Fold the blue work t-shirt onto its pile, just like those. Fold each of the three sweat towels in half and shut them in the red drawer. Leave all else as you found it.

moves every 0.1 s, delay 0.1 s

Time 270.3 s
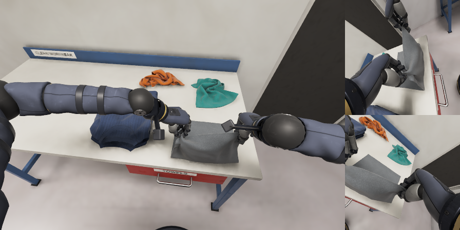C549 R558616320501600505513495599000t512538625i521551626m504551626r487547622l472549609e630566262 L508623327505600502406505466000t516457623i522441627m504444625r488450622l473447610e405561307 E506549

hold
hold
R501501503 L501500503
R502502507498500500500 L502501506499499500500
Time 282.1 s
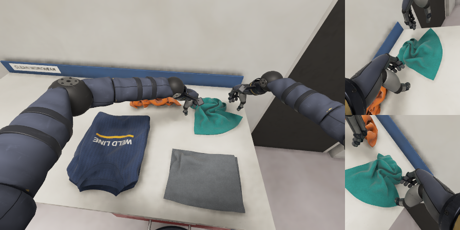C549 R579638382499600496465504594047t515516625i521577626m504577626r487578622l472580609e608575286 L523638374501600502441502419048t515484624i521422625m504422625r488422622l472420609e441566317 E506549

R505495501502485501500t500506499i500497499m500498499l500499500 L514494494501490499500t500495500i500503500m500501500e512498501
R504494501502485501500t500501500i500499500m500499500l500499500 L513494495500491500500t500499500i500500501
R504494501502485501500t500501500i500499500m500499500 L514494495500491500500i500501500m500501500
R505495500502485500500r500499500l500499500 L514494495501491500500r500501500l500501500
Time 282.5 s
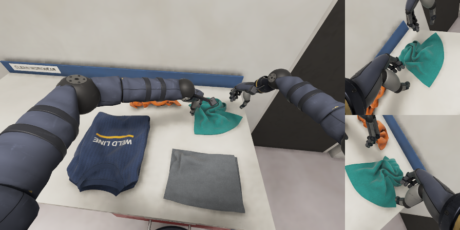C549 R581635382498600499445499584042t515519624i521576625m504576625r487576622l472579609e607576287 L529636372501600503453503412044t515481624i521423626m504423625r488422622l472420609e447566317 E506549

R505495501502485500500m500499500 L514494495501491500500
R505495501502485501500t500501500i500499500l500499500 L513494495500491500500m500501500
R504495501502486501500m500499500l500499500 L512494495500491500500
R504495500502488500500 L512495496501492499500
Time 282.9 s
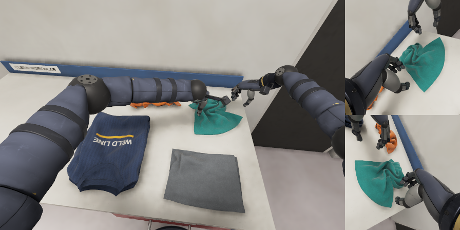C549 R583634383497600501430497571042t515518624i521575625m504575625r487576622l472578609e603576289 L535634370501600504465504407044t515483624i521424625m504423625r488423622l472421609e452566317 E506549

R503496500501491500500 L509496497501494499500
R502497500501494500500 L505498497500497500500
R500499500501497500500 L503499498
R500500500500499500500 L501499500500499500500
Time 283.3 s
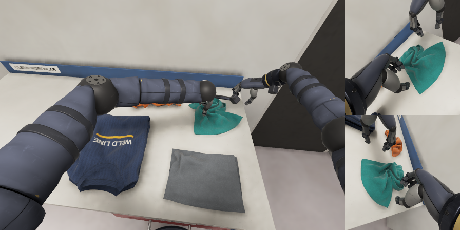C549 R584632383496600503420495560041t515519624i521575625m504575625r487576622l472577609e599575292 L539632368502600505473505404044t515483624i521424625m504424625r488423622l472421609e457566316 E506549

hold
hold
L499501500
R500504500e500503500 L499505500e500501500
